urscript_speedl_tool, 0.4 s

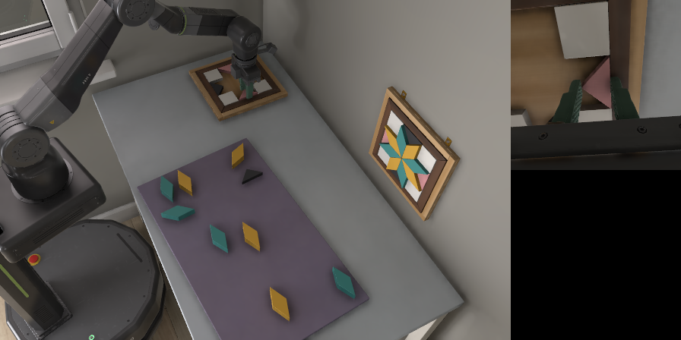R -32 1134 1176, 0 100 0, 46 0 -89, 33. Base. Camera 1169, 0 80 60, 100 0 0

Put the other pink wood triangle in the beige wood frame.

speedl(in_tool([0.000, 0.002, 0.001, 0.00, 0.00, 0.00]), a=5)
rq_move(143)
set_base([0.000, 0.000, 0.000])
